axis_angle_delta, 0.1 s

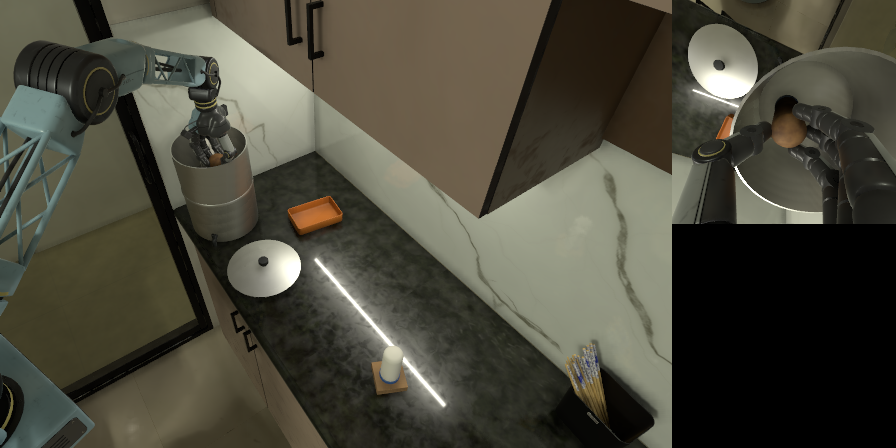R 868 282 302, 0 0 -100, 1 100 0, 42, tips 0 -27 175, 30 19 177, 0 38 178, -30 17 176. Camera 161 -621 1141, 58 39 -72, 56 -83 1

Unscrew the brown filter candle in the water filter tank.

position: -0.2 0.4 0.2; rotation: 0.02 0.00 1.00 23.0; gripper: 2.7; thumb: 0.0 2.9 -1.3; index: 0.0 -1.1 -0.4; middle: 0.0 -2.1 -0.5; ring: 0.0 -0.8 -0.3
